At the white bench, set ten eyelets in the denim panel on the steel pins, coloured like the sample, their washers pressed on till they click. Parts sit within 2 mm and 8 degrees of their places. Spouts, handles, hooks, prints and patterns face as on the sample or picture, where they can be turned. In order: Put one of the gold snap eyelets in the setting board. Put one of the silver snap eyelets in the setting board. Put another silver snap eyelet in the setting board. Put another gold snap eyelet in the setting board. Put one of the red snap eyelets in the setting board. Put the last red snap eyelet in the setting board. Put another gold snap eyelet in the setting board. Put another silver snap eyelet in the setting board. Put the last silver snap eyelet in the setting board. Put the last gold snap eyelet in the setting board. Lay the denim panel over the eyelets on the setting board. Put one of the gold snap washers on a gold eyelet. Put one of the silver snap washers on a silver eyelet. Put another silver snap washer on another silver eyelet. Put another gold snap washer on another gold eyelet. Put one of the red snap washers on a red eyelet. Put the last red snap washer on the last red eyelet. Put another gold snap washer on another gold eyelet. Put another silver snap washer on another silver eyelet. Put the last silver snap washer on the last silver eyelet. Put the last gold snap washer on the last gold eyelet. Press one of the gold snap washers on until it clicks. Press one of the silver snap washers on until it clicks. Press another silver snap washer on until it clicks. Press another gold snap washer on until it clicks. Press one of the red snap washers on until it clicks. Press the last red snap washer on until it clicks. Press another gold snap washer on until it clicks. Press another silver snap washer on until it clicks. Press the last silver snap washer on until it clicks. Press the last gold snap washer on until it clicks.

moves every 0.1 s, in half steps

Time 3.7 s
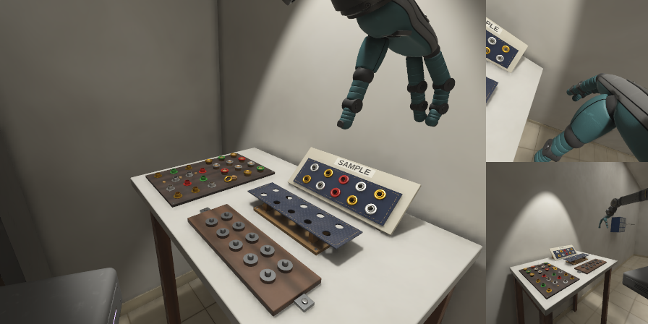C523 R537516320500600500597500525081t513490603i518589604m503590605e439475284

R501500498
E490504
E466513
E437523
E419530
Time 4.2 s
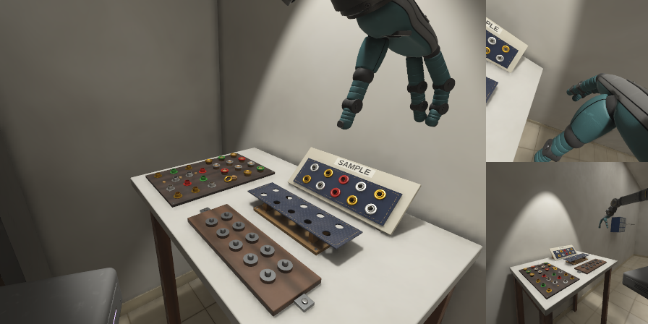C523 R537516319500600500597500525081t513490603i518589604m503590605e439475284

E424528
E448519
hold
hold
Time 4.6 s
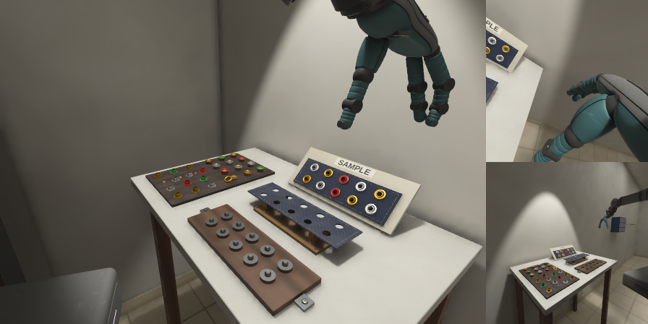C523 R537516319500600500597500525081t513490603i518589604m503590605e439475284

hold
hold
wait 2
B500501501
B503508510
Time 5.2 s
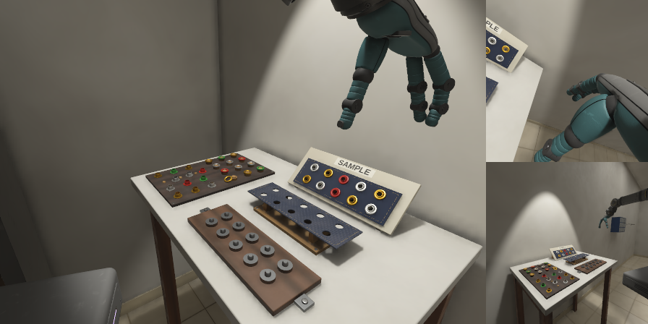C523 R537516320500600500597500525081t513490603i518589604m503590605e439475284

B507521524
B511536541
B513549554
B515557563
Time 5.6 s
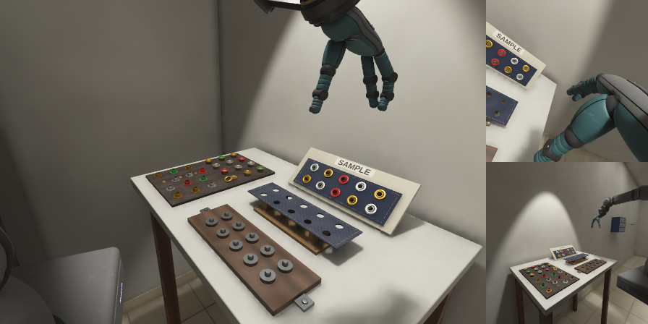C523 R533517345500600500594500535081t513490603i518589604m503590605e438475300

B516560567
B516559567
B514555562
B512547553
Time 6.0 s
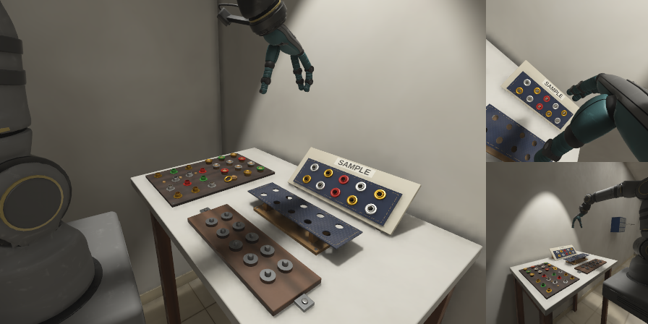C523 R517517391500600500585500552081t513490603i518589604m503590605e433475329

B509534539
B506520523
hold
hold
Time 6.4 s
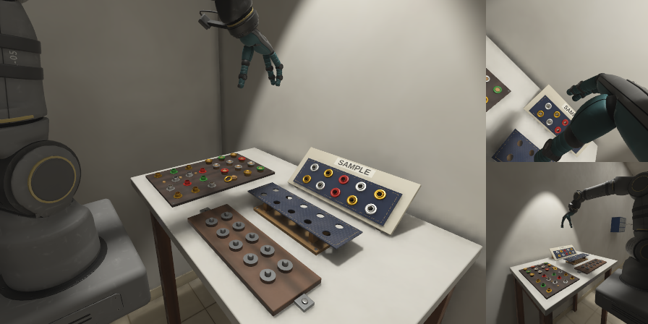C523 R508517409500600500581500559081t513490603i518589604m503590605e429475340

hold
hold
hold
hold
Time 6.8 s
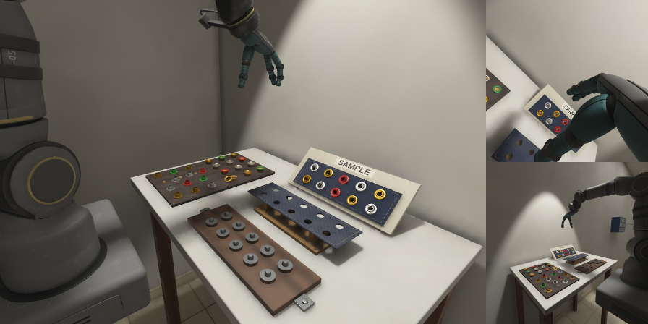C523 R508516408500600500581500559081t513490603i518589604m503590605e429475340

hold
R501502498
R501510498e500512500
R503524500e500526500
R503542500e500542500
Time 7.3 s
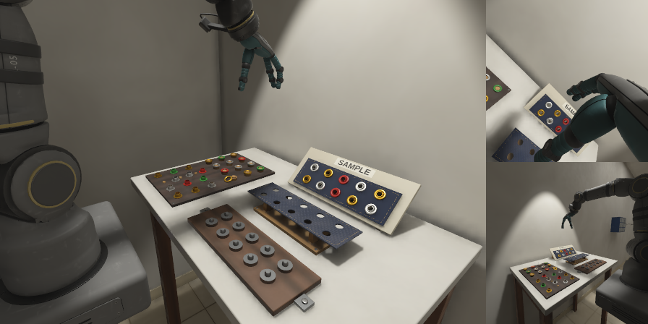C523 R508519408500600500581500559081t513490603i518589604m503590605e429477340

R503556500e500550500
R500566500e498554499
R500564500e500556500
R500560500e500556500
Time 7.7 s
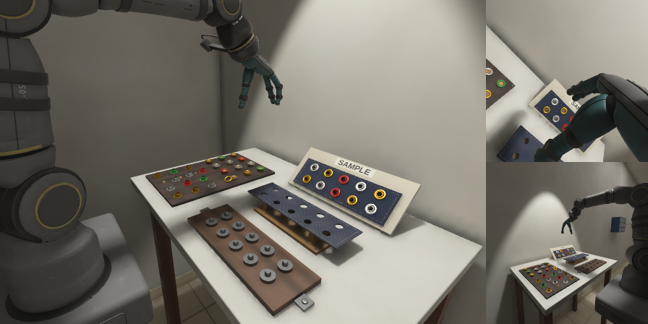C523 R508529408500600500581500559081t513490603i518589604m503590605e429485340

R501556498e500556500
R501556498e500556500
R503554500e500556500
R503554500e500556500
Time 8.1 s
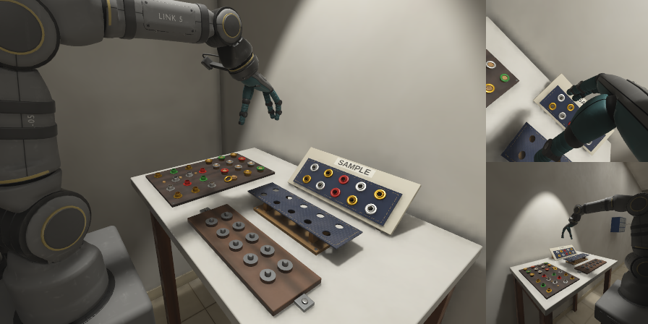C523 R508538408500600500581500559081t513490603i518589604m503590605e429494340

R502554501e500556500
R501554498e500556500
R500556500e500556500
R501556498e500556500
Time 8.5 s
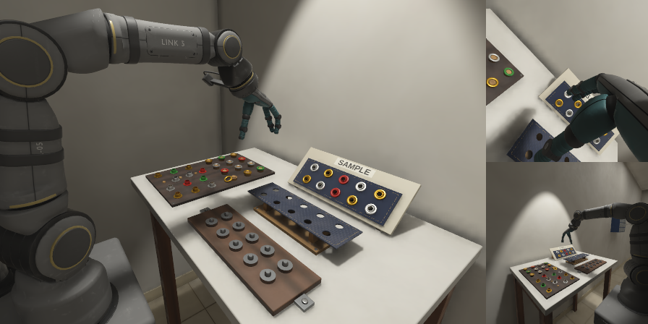C523 R508547408500600500581500559081t513490603i518589604m503590605e429503340

R500550500e500556500
R503536500e502550501
hold
hold
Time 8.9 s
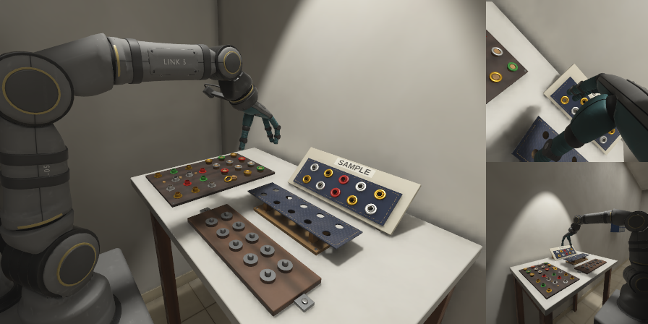C523 R508553408500600500581500559081t513490603i518589604m503590605e429511340

hold
hold
R497502500
R489508502t500506501i500494501m500494500
R475514504500498500500t500511501i500489501m500488500
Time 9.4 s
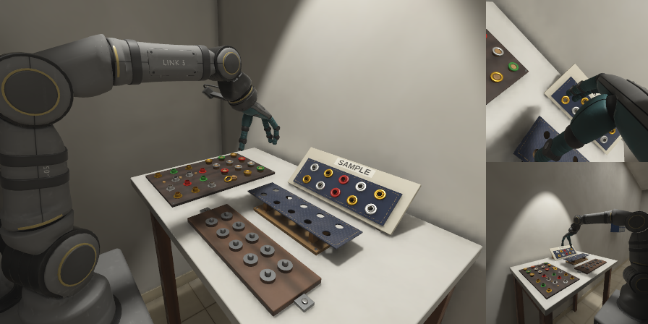C523 R507553408500600500581500559081t513493604i518585605m503586605e429512340

R453526508500486500500t500511501i500488501m500488500
R432538513500474500500t500512500i500489500m500488500
R415548515500462500500t500511500i500489500m500488500
R404552517500456500500t500506500i500497500m500498500
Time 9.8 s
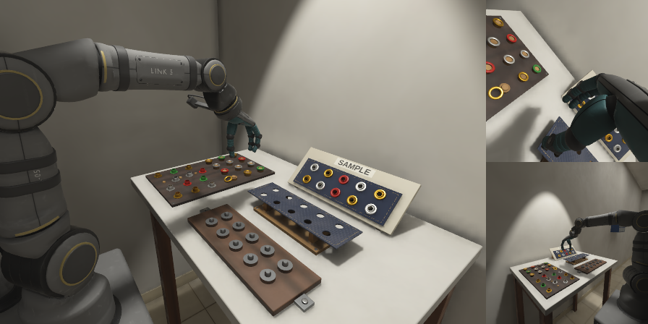C523 R497559410500600500572500569051t513507605i518570606m503571605e427511334

R400554516499454502500t501526496i500484498m500491498
R398556518499454502500t500503500i500497500m500497500
R398558518499454502500t501516497i500489498m500492499
R401560518500452500500t500491501i500505500m500500501
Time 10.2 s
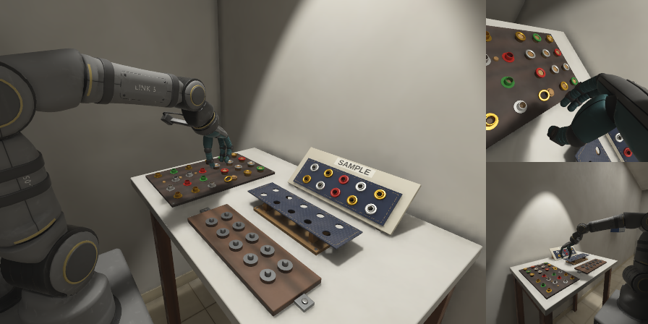C523 R480568413501600500552500586030t513521603i518561605m503565605e424512327

R405564515502454501500
R413566514500456503500i500506501
R436566510500464503500
R461558506499474502500
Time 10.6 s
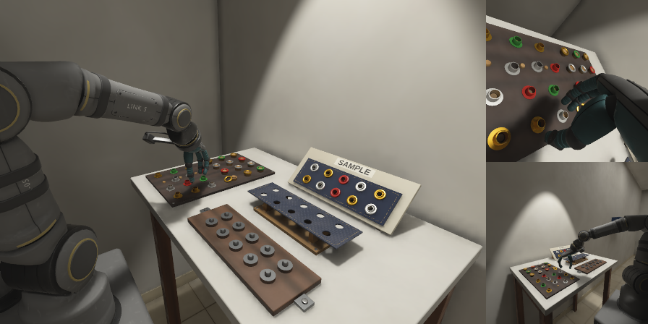C523 R467579416500600500530500595043t513512605i518567605m503567605e425512323

R482540504500484500500
R494522501
hold
hold
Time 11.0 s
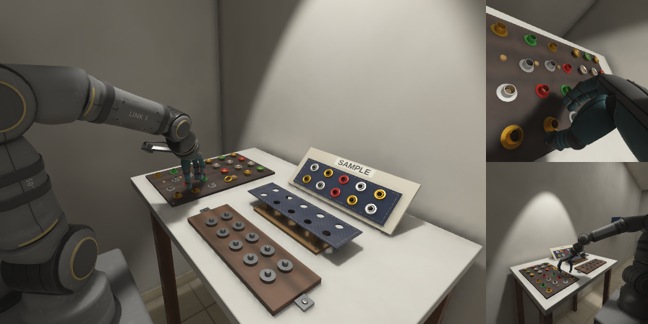C523 R465583416500600500526500597044t513511605i518567605m503567605e426512324

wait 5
R503498500
hold
hold
hold
R504510495
R506520492
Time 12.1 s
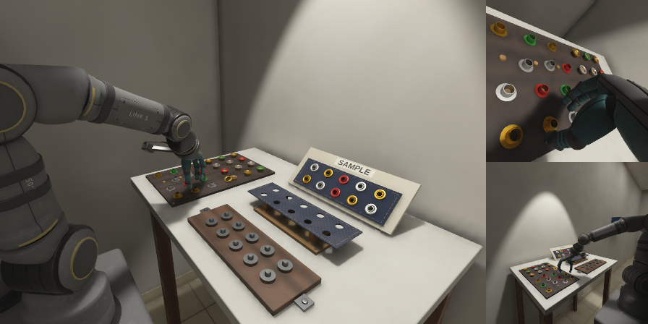C523 R465583416500600500526500597044t513511605i518567605m503567605e426512324

R506526492
R505524496
R503518500
hold
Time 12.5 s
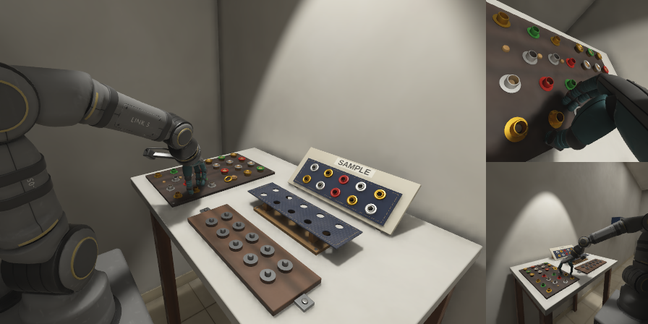C523 R466587415500600500526500597044t513511605i518567605m503567605e427512325

hold
hold
hold
Rt500506500i500494500m500494500
Rt500512500i500489500m500489500
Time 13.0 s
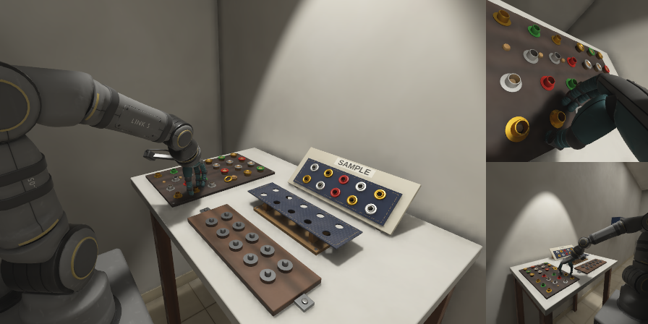C523 R466587415500600500526500597038t513514605i518564606m503564605e427512325

Rt500512500i500488500m500488500
R501500498t500512500i500487500m500487500
Rt500510500i500494500m500494500
Rt500504500i500493500m500494500
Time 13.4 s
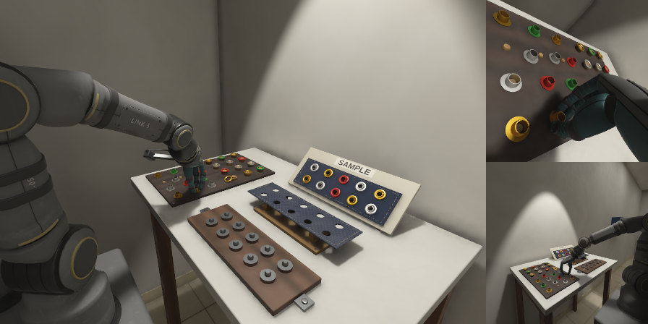C523 R466587415500600500526500597013t513527605i518552606m503551606e427512325

Rt500503499i500497499m500499499
Rt500504499i500495499m500497499
Rt500507497i500495498
hold
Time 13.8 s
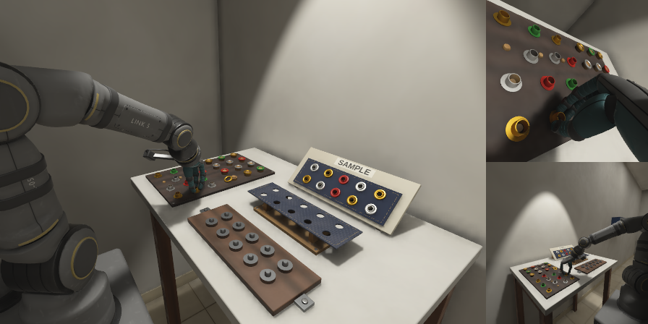C523 R466587415500600500526500597011t513527604i518550605m503550606e427512325

Rt501508498m500496499
Ri499495499
Rt501507499
hold
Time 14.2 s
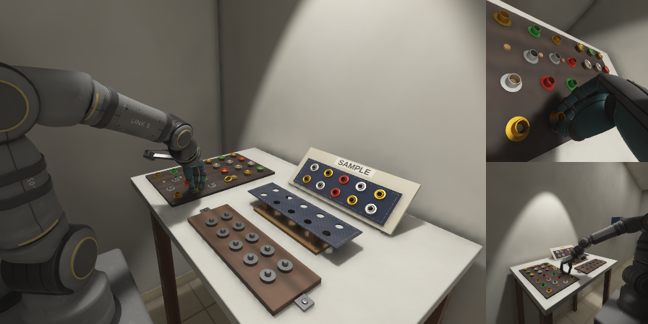C523 R466587415500600500526500597010t513527605i518550606m503550606e427512325

hold
hold
R503496500
R503490500
R502476497
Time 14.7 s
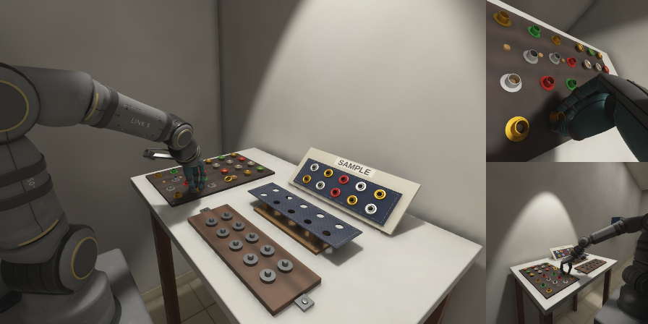C523 R466587415500600500526500597010t513528605i518550606m503550606e427512325

R503460492
R511450471t500505499i500496499m500500499
R525448441
R535456410e491524420
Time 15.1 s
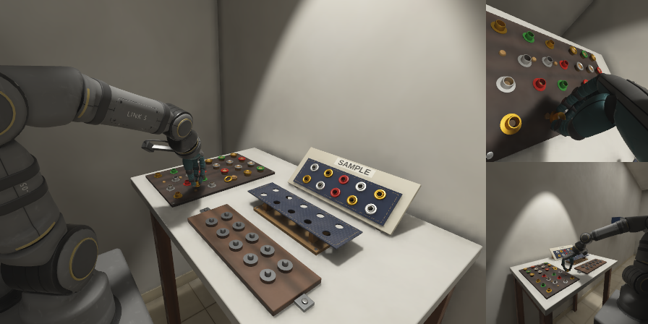C523 R467580411500600500526500597009t513528605i518550606m503549605e425513319

R543470388i500496498m500499500
R547486376499500502500
R549498373t501506498i499495498
R546508378
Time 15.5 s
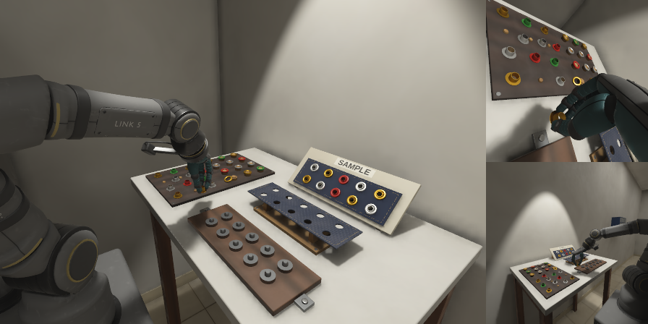C523 R474576392500600500526500597009t512528605i518550605m503549605e423518305

R542516390t502508498i499494499m500498500
R532524415
R521532446t501507498i500493498
R511528474
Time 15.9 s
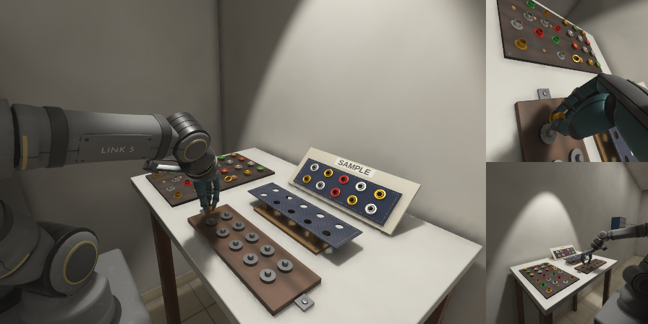C523 R480579377500600501526500597008t513529605i518550606m503548606e420523298

R504520491
hold
Rt501505499i500496499
hold
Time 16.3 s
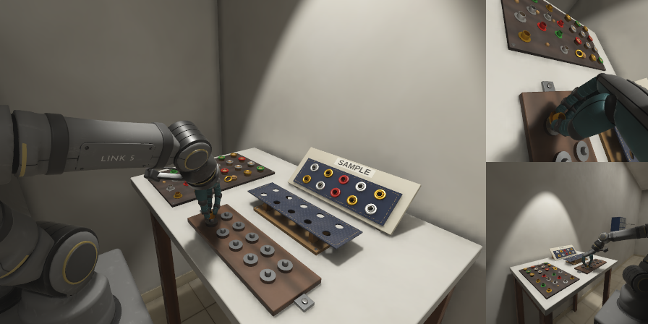C523 R480582376500600500526500597009t513528605i518549606m503548605e420523298

hold
R504502501t501506498
R504504501t500505499m501500500
R504508501
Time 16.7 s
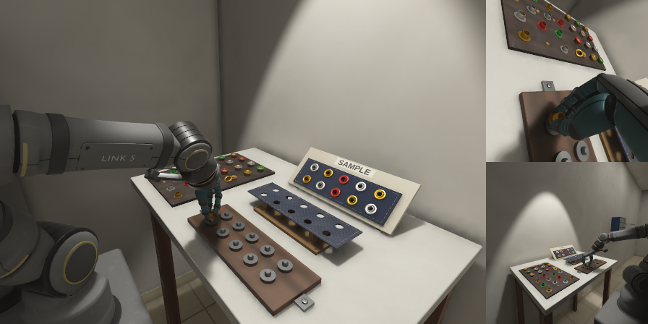C523 R481582376500600500526500597009t513528605i518550606m503548606e420523298

R503512502
R502516501
R502520501
hold
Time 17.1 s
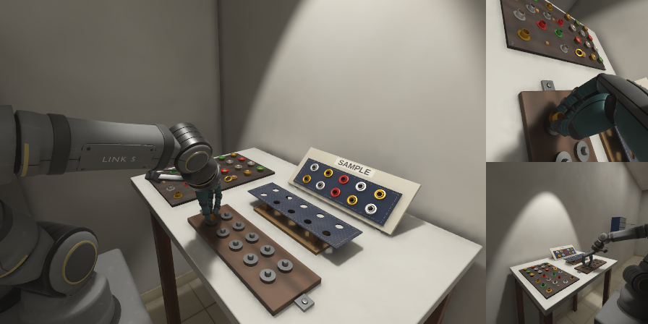C523 R481583376500600500526500597009t513527605i518549606m504547605e420523298

Rt500507498i499495498m500499500
Rt500508498
R500520500
Ri499495498m500499500
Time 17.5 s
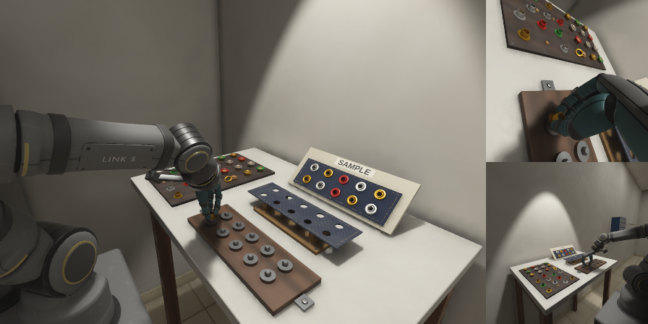C523 R481583376500600500526500597008t513527605i518549606m504547604e420522298

hold
hold
R503520500
hold
